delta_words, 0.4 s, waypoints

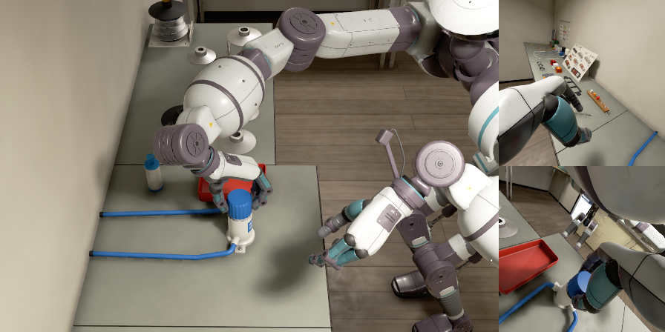R -36 991 890, 1 100 -3, 95 0 32, 48, tips 22 24 153, 30 93 154, 6 91 155. L 121 866 669, -66 73 20, 30 1 95, 27, tips 22 -26 153, 22 -91 155, 8 -55 93. Camera 1114, -1 70 71, 100 1 0

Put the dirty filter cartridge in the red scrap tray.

R right 1 down 1 tipaway 1 ccw 31 tipleft 1 close 15t502531493i499480496m500489497 L up 1 away 1 tipaway 0t500500500i500500500m501500500
